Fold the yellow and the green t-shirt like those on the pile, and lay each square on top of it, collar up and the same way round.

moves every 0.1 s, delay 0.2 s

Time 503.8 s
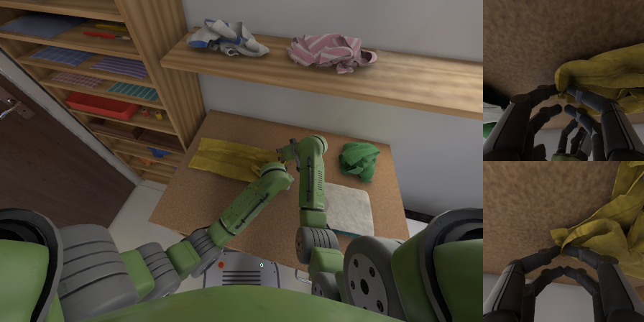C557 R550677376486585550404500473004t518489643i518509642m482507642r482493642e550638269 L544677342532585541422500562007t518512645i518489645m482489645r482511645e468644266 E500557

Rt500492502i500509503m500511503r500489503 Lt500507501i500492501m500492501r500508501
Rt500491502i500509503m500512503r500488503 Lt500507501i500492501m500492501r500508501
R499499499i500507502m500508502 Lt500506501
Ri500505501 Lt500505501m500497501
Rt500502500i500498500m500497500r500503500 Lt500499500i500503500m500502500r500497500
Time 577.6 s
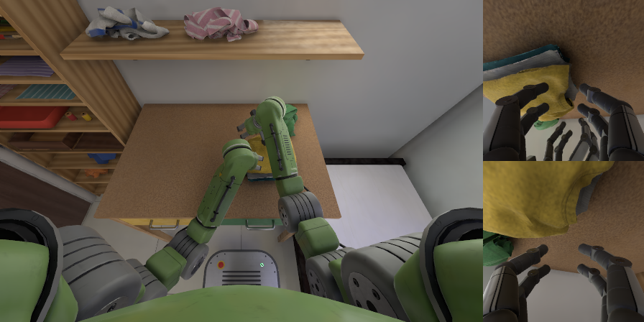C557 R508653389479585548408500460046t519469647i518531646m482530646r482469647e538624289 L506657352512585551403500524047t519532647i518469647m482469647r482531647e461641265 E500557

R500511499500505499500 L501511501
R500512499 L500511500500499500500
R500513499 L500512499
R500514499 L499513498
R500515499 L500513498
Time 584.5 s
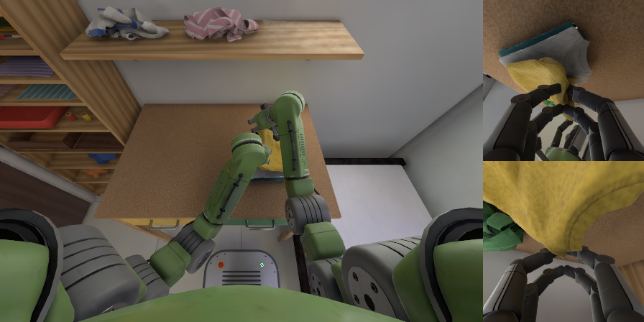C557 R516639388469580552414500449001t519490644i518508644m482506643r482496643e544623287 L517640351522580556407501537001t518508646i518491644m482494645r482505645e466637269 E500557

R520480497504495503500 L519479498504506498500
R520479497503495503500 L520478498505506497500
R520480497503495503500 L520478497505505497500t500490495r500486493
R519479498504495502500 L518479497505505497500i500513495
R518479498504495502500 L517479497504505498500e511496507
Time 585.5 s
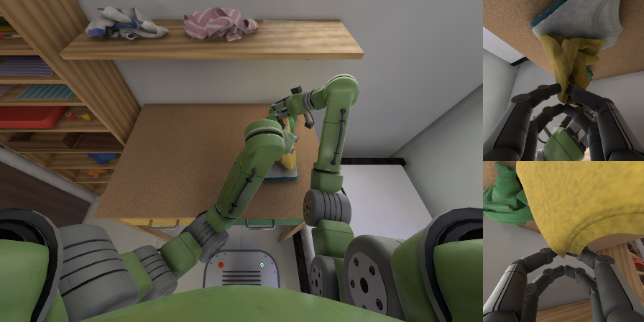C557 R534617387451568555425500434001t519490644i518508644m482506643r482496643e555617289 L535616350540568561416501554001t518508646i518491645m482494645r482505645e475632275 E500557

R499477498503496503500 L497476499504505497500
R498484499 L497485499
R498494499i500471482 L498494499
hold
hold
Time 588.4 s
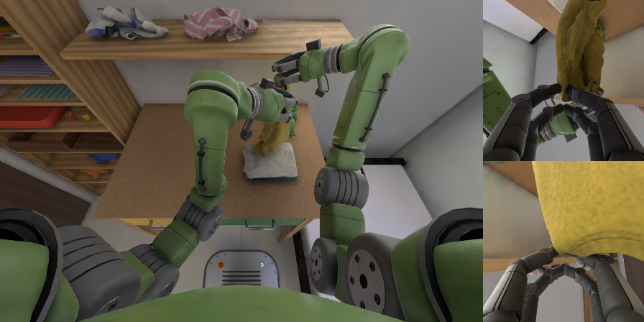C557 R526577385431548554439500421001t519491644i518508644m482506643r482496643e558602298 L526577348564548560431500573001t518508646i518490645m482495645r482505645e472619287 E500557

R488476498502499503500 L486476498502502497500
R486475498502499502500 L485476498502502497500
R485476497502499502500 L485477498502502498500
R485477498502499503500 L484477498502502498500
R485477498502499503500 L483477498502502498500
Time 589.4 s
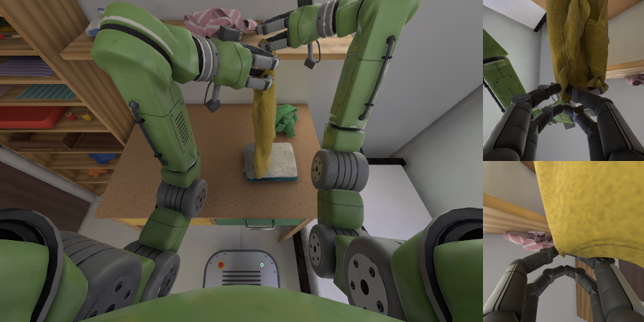C557 R511553384425538554441500419001t519491644i518508644m482506643r482496643e553591304 L510553347572538558437500578001t518507646i518490645m482495645r482505645e461605295 E500557

R496495499 L495495498
hold
R501499498
hold
hold
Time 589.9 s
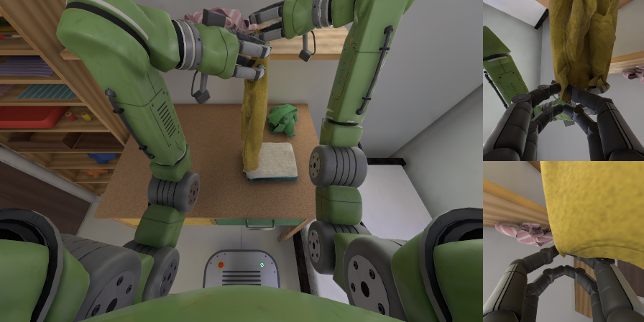C557 R508550384424536554442500419001t519491644i518508644m482506643r482496643e552590305 L508550347573537558438500578001t518507646i518490645m482495645r482505645e459602296 E500557

hold
R500499498
hold
hold
R500500499
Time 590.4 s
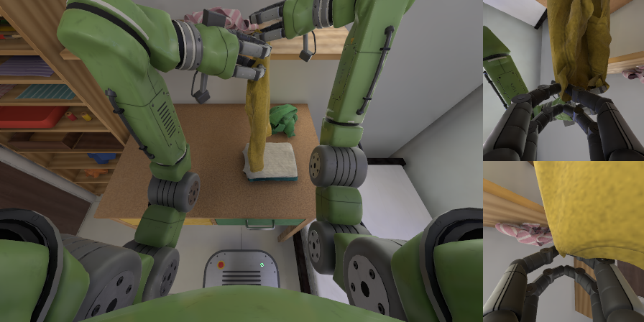C557 R508550384424536554442500419001t519491644i518508644m482506643r482496643e553590305 L508550347573537558438500578001t518507646i518490645m482495645r482505645e459602296 E500557

hold
hold
hold
hold
hold
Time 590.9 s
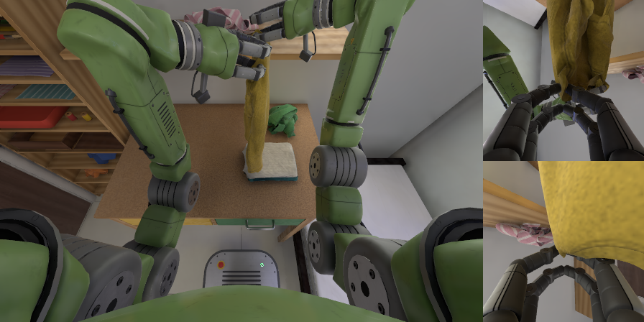C557 R508550384424536554442500419001t519491644i518508644m482506643r482496643e553590305 L508550347573537558438500578001t518507646i518490645m482495645r482505645e459602296 E500557

hold
hold
hold
hold
hold
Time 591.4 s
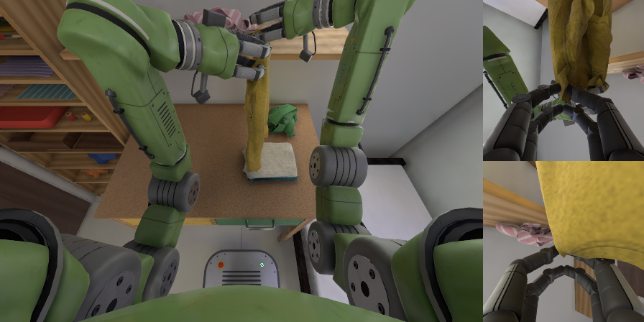C557 R508550384424536554442500419001t519491644i518508644m482506643r482496643e553590305 L508550347573537558438500578001t518507646i518490645m482495645r482505645e459602296 E500557

hold
hold
hold
hold
hold
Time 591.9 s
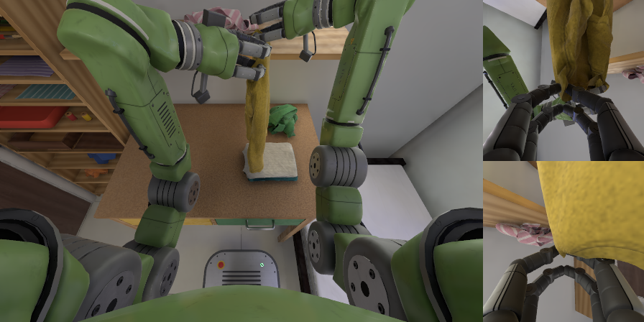C557 R508550384424536554442500419001t519491644i518508644m482506643r482496643e553590305 L508550347573537558438500578001t518507646i518490645m482495645r482505645e459602296 E500557

hold
hold
hold
hold
hold
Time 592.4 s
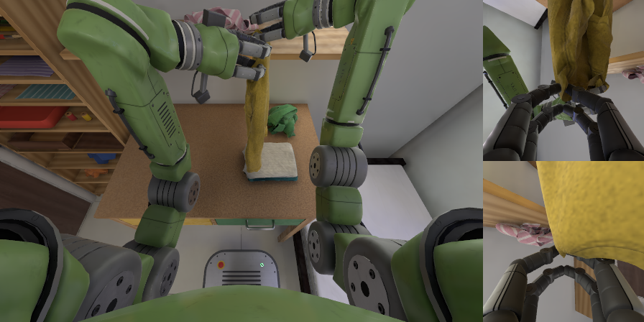C557 R508550384424536554442500419001t519491644i518508644m482506643r482496643e553590305 L508550347573537558438500578001t518507646i518490645m482495645r482505645e459602296 E500557

hold
hold
hold
hold
B500501500
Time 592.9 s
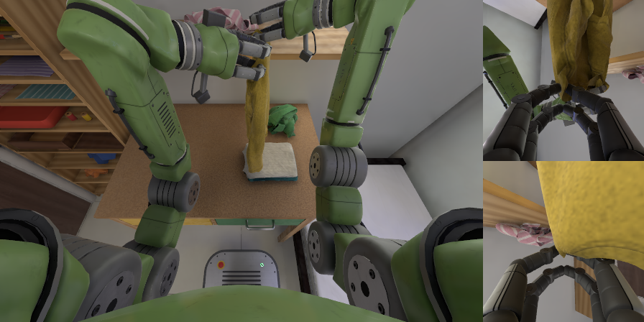C557 R508550384424536554442500419001t519491644i518508644m482506643r482496643e553590305 L508550347573537558438500578001t518507646i518490645m482495645r482505645e459602296 E500557

B500506500
B500516500
B500528499
B501539499
B501547500
B501555500
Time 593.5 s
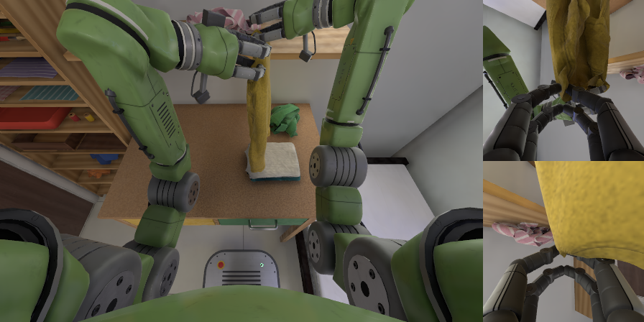C557 R508550384424535554442500419001t519491644i518508644m482506643r482496643e547590305 L507550347573537558438500578001t518507646i518490645m482495645r482505645e453602296 E500557

B501560499
B501563499
B501564499
B501564499
B501560499
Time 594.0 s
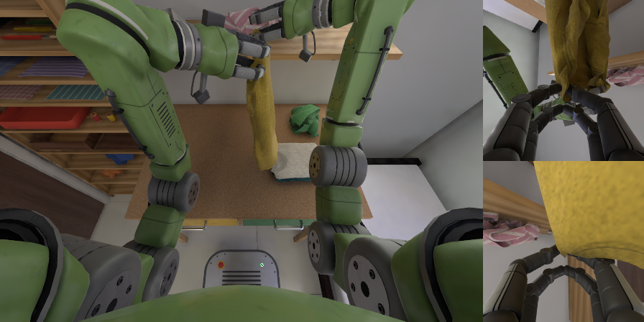C557 R508550384424536554442500419001t519491644i518508644m482506643r482496643e549590305 L508550347573537558438500578001t518507646i518490645m482495645r482505645e456602296 E500557

B500555500
B500549500
R504499498 B501541500
B501531500
B500520500
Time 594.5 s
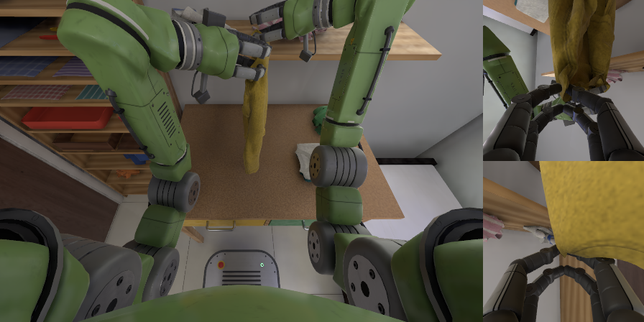C557 R509550384424536554442500419001t519491644i518508644m482506643r482496643e552590305 L508550347573536558438500578001t518507646i518490645m482495645r482505645e458602296 E500557

B500509499
L505499498
hold
hold
hold
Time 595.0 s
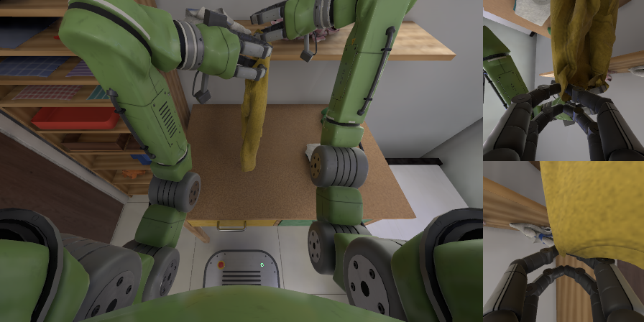C557 R509550384424536554442500419001t519491644i518508644m482506643r482496643e553590305 L508550347573537558438500578001t518507646i518490645m482495645r482505645e460602296 E500557

hold
hold
hold
hold
hold
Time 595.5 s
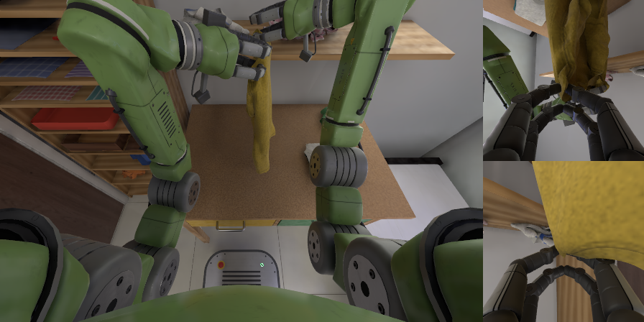C557 R509550384424536554442500419001t519491644i518508644m482506643r482496643e553590305 L508550347573537558438500578001t518507646i518490645m482495645r482505645e459602296 E500557

hold
hold
hold
hold
hold
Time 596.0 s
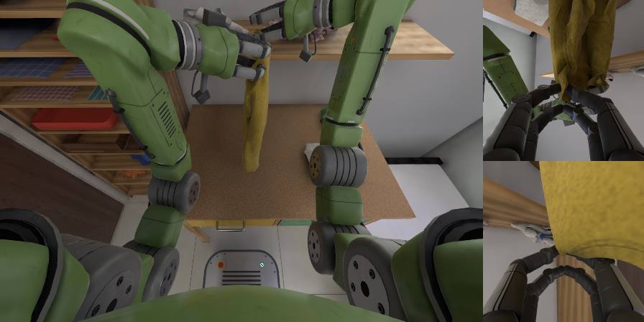C557 R508550384424536554442500419001t519491644i518508644m482506643r482496643e553590305 L508550347573537558438500578001t518507646i518490645m482495645r482505645e459602296 E500557

hold
hold
hold
hold
hold
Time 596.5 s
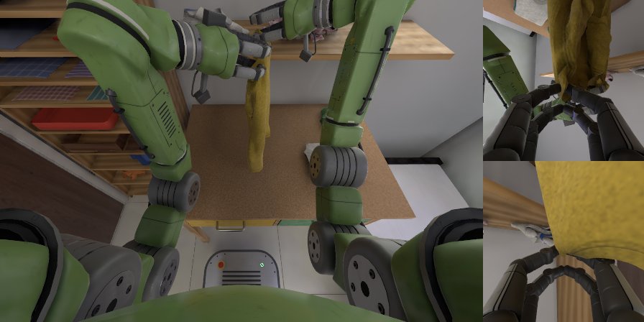C557 R508550384424536554442500419001t519491644i518508644m482506643r482496643e553590305 L508550347573537558438500578001t518507646i518490645m482495645r482505645e459602296 E500557

hold
hold
hold
hold
hold
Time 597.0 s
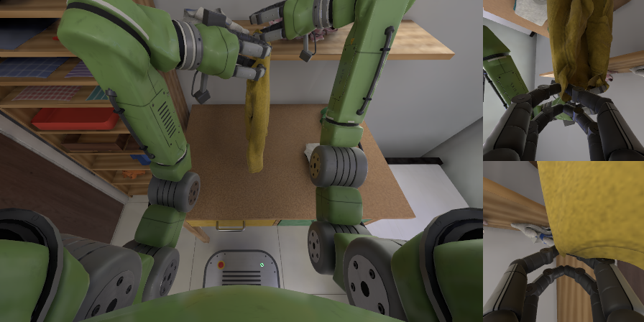C557 R508550384424536554442500419001t519491644i518508644m482506643r482496643e553590305 L508550347573537558438500578001t518507646i518490645m482495645r482505645e459602296 E500557

hold
hold
hold
hold
hold
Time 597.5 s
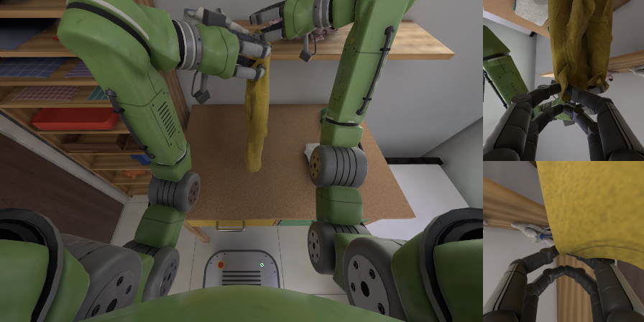C557 R508550384424536554442500419001t519491644i518508644m482506643r482496643e553590305 L508550347573537558438500578001t518507646i518490645m482495645r482505645e459602296 E500557

hold
hold
hold
hold
hold
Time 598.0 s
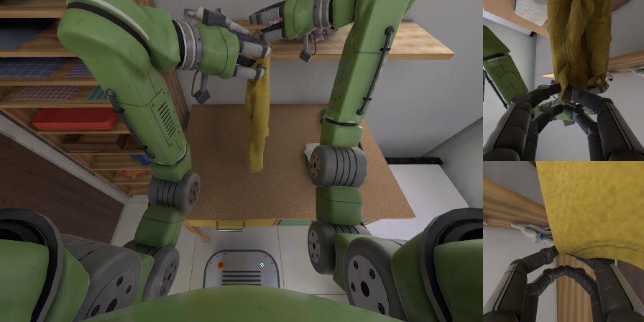C557 R508550384424536554442500419001t519491644i518508644m482506643r482496643e553590305 L508550347573537558438500578001t518507646i518490645m482495645r482505645e459602296 E500557

hold
hold
hold
hold
hold
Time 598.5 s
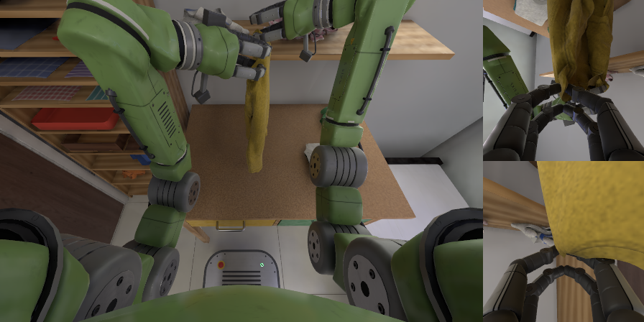C557 R508550384424536554442500419001t519491644i518508644m482506643r482496643e553590305 L508550347573537558438500578001t518507646i518490645m482495645r482505645e459602296 E500557

hold
hold
hold
hold
hold
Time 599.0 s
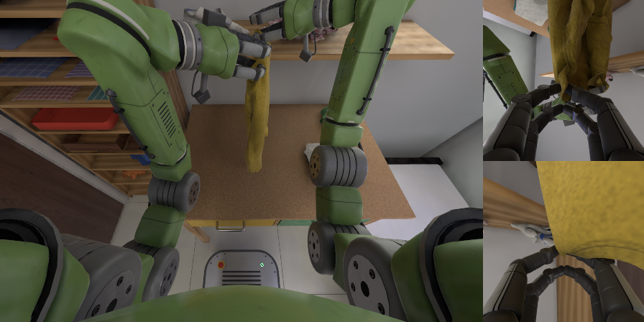C557 R508550384424536554442500419001t519491644i518508644m482506643r482496643e553590305 L508550347573537558438500578001t518507646i518490645m482495645r482505645e459602296 E500557

hold
hold
hold
hold
hold
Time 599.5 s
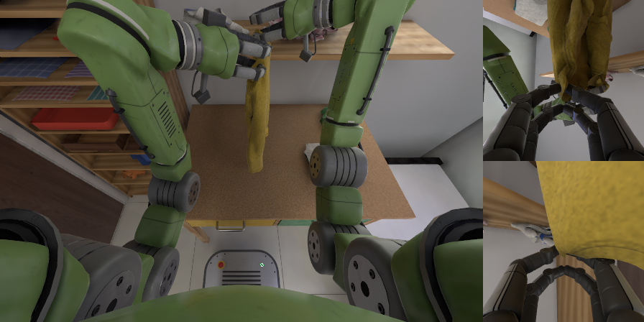C557 R508550384424536554442500419001t519491644i518508644m482506643r482496643e553590305 L508550347573537558438500578001t518507646i518490645m482495645r482505645e459602296 E500557

hold
hold
R486499498500499500500 L487499498500498500500
R472499498500498500500 L474499497500496500500
R465499497500497500500 L467499496500495500500
R465499497 L467499496500495500500
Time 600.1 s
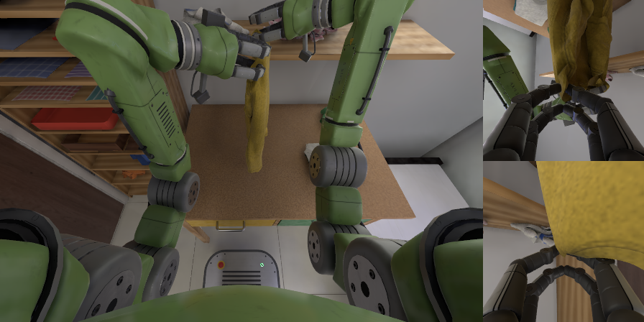C557 R503550384423536553443500418001t519491644i518508644m482506643r482496643e549590305 L502550347571537560436500576001t518507646i518490645m482495645r482505645e455602295 E500557

R466499498500498500500 L468499497500496500500
R467499498500497500500 L469500497500496500500
R468499498 L470500498500495500500
R469499498501498500500 L470499498500495500500
R468499497501497500500t499520489 L470499497501495500500
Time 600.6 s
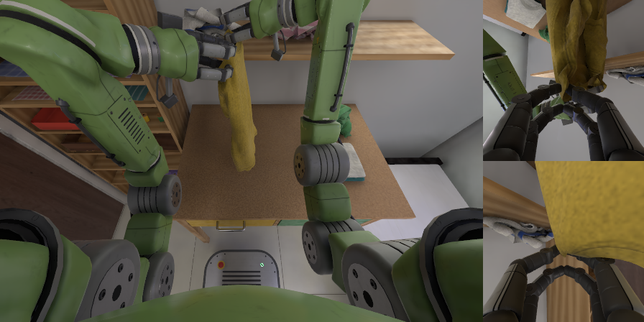C557 R487550383421536550447500415001t519491644i518508644m482506643r482496643e541589307 L487550346567536565430500571001t518507646i518490645m482495645r482505645e446603291 E500557

R467499497500497500500 L469500497500495501500
R468499498500498500500 L469499498500495501500
R468499498500498500500 L468499498500495500500e481499496
R466500498500497500500 L466500498500495500500e479501496
R464500498500497500500 L464501498500496500500
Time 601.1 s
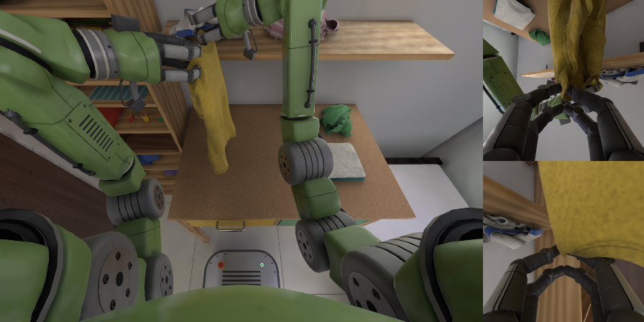C557 R470550383419536546450500413001t519491644i518508644m482506643r482496643e532587308 L471550346560536571424500565001t518508646i518490645m482495645r482505645e436603288 E500557

R462500498501497501500 L462501498500496500500
R460502498501497501500 L460502498500495500500
R461503498500497500500 L461502498500495500500
R465503498500497500500 L464503498500495500500t500488494i500515493m500517491r500483491
R472504499501497500500 L471505498500495500500t500489495i500513494m500515493r500485493
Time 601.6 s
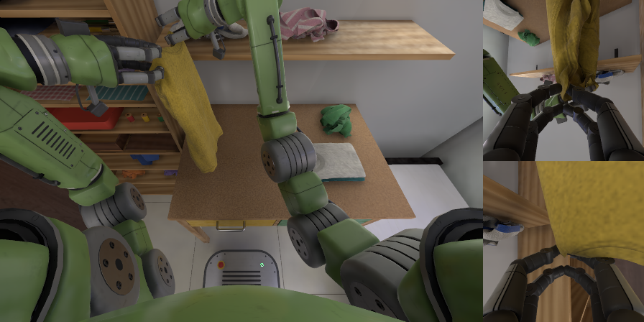C557 R449551382416536541456500410001t519491644i518508644m482506643r482496643e521584309 L450551345554536576419500558001t518508646i518490645m482495645r482505645e425603283 E500557

R479507499 L479507499500495501500
R489512499500498500500 L490512499499497502500
R497517499499498498500 L498518499498498502500
R501524499498500497500 L502524499497499502500i500514494
R503528499498501497500 L504528500497500502500
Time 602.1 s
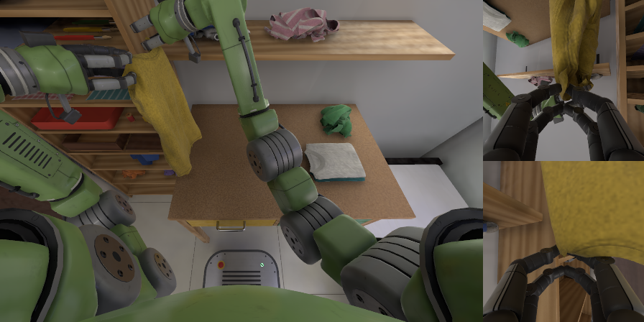C557 R437557382415538537460500408001t519491644i518508644m482506643r482496643e517585309 L438557346548538579415500552001t518508646i518491645m482495646r482505646e423607279 E500557

R511526499499501497500 L512525500497501502500
R521519499499502497500 L522520499497502502500
R531515499499503497500 L531516499497503502500t500486493i500517492m500519490r500481490
R535514499499503498500 L536514499497503502500t500489494i500514494m500515492r500485492
R534515499499502498500 L535514499498503501500t500486493i500517492m500518490r500481490
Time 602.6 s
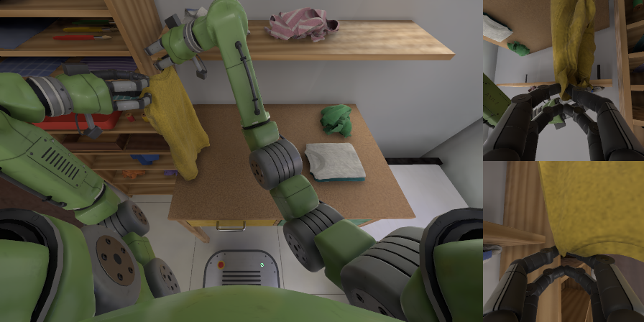C557 R443569383418543538458500409001t519491644i518508644m482506643r482496643e521593306 L444569346548543576415500553001t518508646i518491645m482495646r482505646e431614277 E500557

R530516499499503498500 L531515499498502501500t500484492i500521490m500522488r500478488
R528516499499503498500 L528516499498502501500t500482490i500524487m500525485r500475485
R527517499499504498500 L527517499498503501500t500483491i500522489m500523487r500477487
R527517499499504498500 L527517499499503501500t500489495i500513495m500515493r500485493
R527518499499504498500 L528518499499502501500
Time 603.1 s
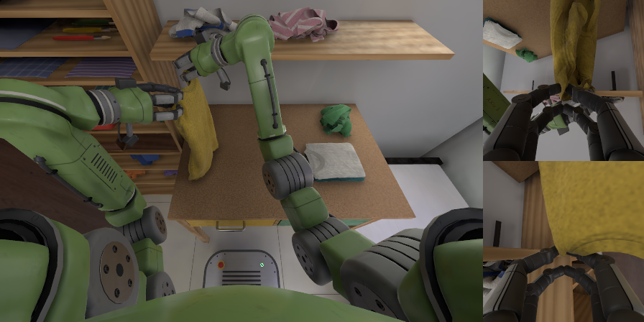C557 R459577383422546542452500412001t519491644i518508644m482506643r482496643e529601302 L460577346550547573418500557001t518507646i518491645m482495645r482505645e440620275 E500557

R527518499499503498500e507506496 L528519499498502502500i500514494e514514500
R527519500499503497500 L527519499498502502500
R525520499499503498500 L526519500498503501500
R524519499498503498500 L525519500498503501500
R524521499498503498500 L524521499498503502500
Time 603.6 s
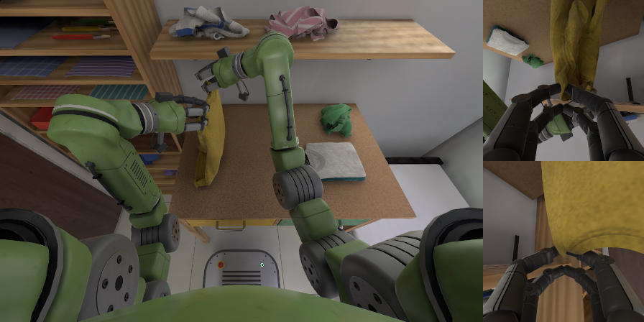C557 R473586383427550547446500416001t519491644i518508644m482506643r482496643e535607298 L474587346552550569420500560001t518508646i518490645m482494646r482505646e447627274 E500557

R523521499498503497500 L524521499498503502500
R523522499 L524522499498503502500
R523522500499502497500 L524522499498503502500
R523523500498503497500 L524522500498503502500
R522522499498503498500 L523522500498503501500
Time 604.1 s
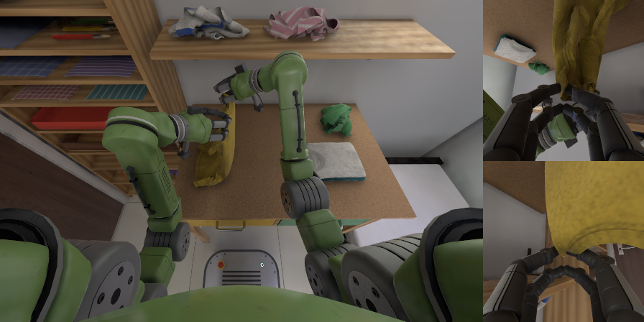C557 R486600384432555549442500419001t519491644i518508644m482506643r482496643e540613293 L489600347554555564424499565001t518507646i518490645m482494646r482505646e452633271 E500557

R523522499498503498500 L523522499498503501500
R522522499498503497500 L523522499498503502500
R523522500498503497500 L524522499497502503500
R521520500498502497500 L522520499497502502500
R513513499 L514512499499502501500t500487494i500516493m500517491r500483491
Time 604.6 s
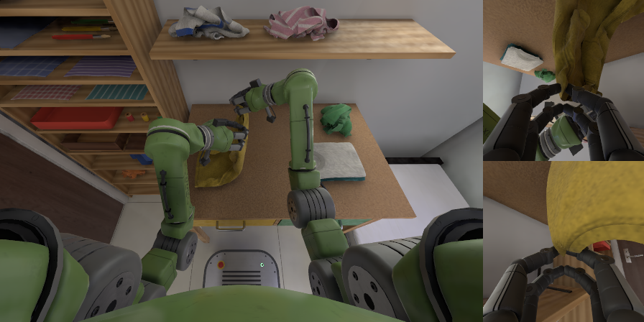C557 R498612384437559550438500422001t519491644i518508644m482506643r482496643e544618289 L501612347555560559427500568001t518507646i518490645m482494646r482505646e455638268 E500557

R504504499 Lt500489495i500514494m500515492r500485492
L499500499500500500500
hold
hold
hold
